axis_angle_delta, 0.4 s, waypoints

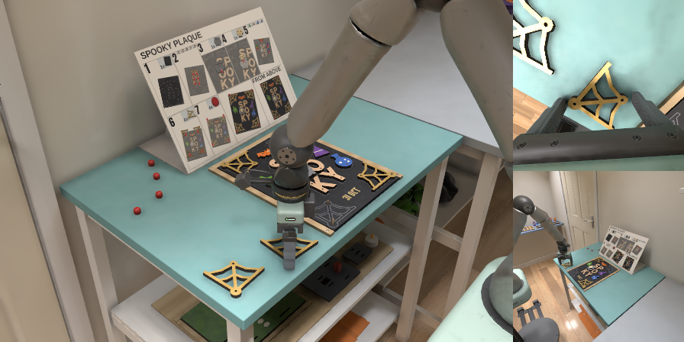R 463 84 815, 0 0 -100, 63 -77 0, 99. Base. Camera -39 721 1537, 56 -61 -56, -74 -67 -1

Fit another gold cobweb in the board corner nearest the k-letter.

position: -0.1 0.0 -0.2; rotation: -0.48 -0.87 0.10 0.5; gripper: 7.9
